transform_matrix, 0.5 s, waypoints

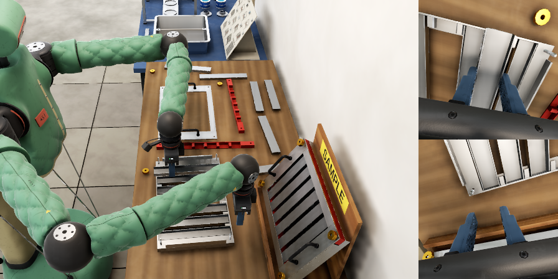R 860 -396 105, 0 0 -100, -5 100 0, 36. L 631 -171 84, -1 1 -100, -11 99 1, 35. Base. Camera 746 -1233 1154, 1 75 -66, 100 0 2
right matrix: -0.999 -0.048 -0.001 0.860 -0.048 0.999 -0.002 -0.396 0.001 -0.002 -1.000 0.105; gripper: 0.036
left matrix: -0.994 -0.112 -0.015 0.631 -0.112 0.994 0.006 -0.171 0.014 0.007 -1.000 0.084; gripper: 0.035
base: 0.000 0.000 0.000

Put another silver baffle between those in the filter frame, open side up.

right matrix: -0.999 -0.048 -0.001 0.860 -0.048 0.999 -0.003 -0.397 0.001 -0.003 -1.000 0.105
left matrix: -0.994 -0.104 -0.041 0.642 -0.104 0.995 -0.006 -0.255 0.042 -0.002 -0.999 0.052; gripper: 0.027
